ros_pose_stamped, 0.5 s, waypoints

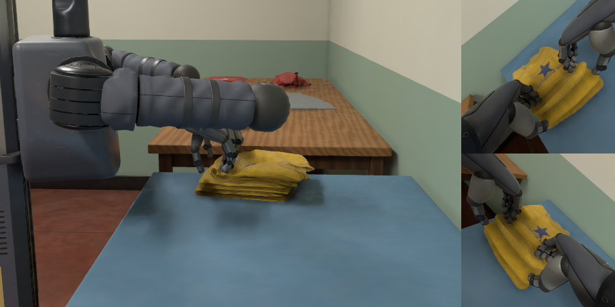R 354 104 68, 4 9 -100, 100 3 5, 38, tips 15 21 124, 21 73 126, 4 73 125, -13 74 122, -27 76 110. L 399 237 68, -3 -13 -99, -82 57 -5, 38, tips 15 -21 124, 21 -73 125, 4 -73 125, -13 -74 122, -28 -76 109. Base. Camera 97 -1288 438, 21 95 -23, 98 -21 0
right_pose: {position: {x: 0.3543, y: 0.1040, z: 0.0678}, orientation: {x: -0.694, y: -0.718, z: -0.047, w: 0.015}}
right_gripper: {position: 0.0375}
right_thumb: {thumb_x: 0.0145, thumb_y: 0.0206, thumb_z: 0.1241}
right_index: {index_x: 0.0211, index_y: 0.0731, index_z: 0.1255}
right_middle: {middle_x: 0.0036, middle_y: 0.0732, middle_z: 0.1250}
right_ring: {ring_x: -0.0130, ring_y: 0.0740, ring_z: 0.1215}
right_little: {little_x: -0.0275, little_y: 0.0759, little_z: 0.1096}
left_pose: {position: {x: 0.3988, y: 0.2370, z: 0.0684}, orientation: {x: 0.459, y: -0.886, z: 0.050, w: 0.044}}
left_gripper: {position: 0.0377}
left_thumb: {thumb_x: 0.0150, thumb_y: -0.0207, thumb_z: 0.1242}
left_index: {index_x: 0.0209, index_y: -0.0735, index_z: 0.1251}
left_middle: {middle_x: 0.0038, middle_y: -0.0733, middle_z: 0.1250}
left_ring: {ring_x: -0.0126, ring_y: -0.0736, ring_z: 0.1217}
left_little: {little_x: -0.0279, little_y: -0.0759, little_z: 0.1093}
base: {forward: 0.0000, left: 0.0000, turn_left: 0.000}

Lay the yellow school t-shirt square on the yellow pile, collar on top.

right_pose: {position: {x: 0.3533, y: 0.1073, z: 0.0645}, orientation: {x: -0.694, y: -0.716, z: -0.067, w: -0.028}}
right_gripper: {position: 0.0443}
right_thumb: {thumb_x: 0.0146, thumb_y: 0.0181, thumb_z: 0.1241}
right_index: {index_x: 0.0211, index_y: 0.0765, index_z: 0.1256}
right_middle: {middle_x: 0.0036, middle_y: 0.0761, middle_z: 0.1250}
right_ring: {ring_x: -0.0120, ring_y: 0.0769, ring_z: 0.1215}
right_little: {little_x: -0.0275, little_y: 0.0788, little_z: 0.1095}
left_pose: {position: {x: 0.3979, y: 0.2352, z: 0.0653}, orientation: {x: 0.449, y: -0.889, z: 0.085, w: 0.011}}
left_gripper: {position: 0.0449}
left_thumb: {thumb_x: 0.0150, thumb_y: -0.0173, thumb_z: 0.1242}
left_index: {index_x: 0.0209, index_y: -0.0763, index_z: 0.1251}
left_middle: {middle_x: 0.0038, middle_y: -0.0767, middle_z: 0.1250}
left_ring: {ring_x: -0.0126, ring_y: -0.0770, ring_z: 0.1217}
left_little: {little_x: -0.0279, little_y: -0.0788, little_z: 0.1093}
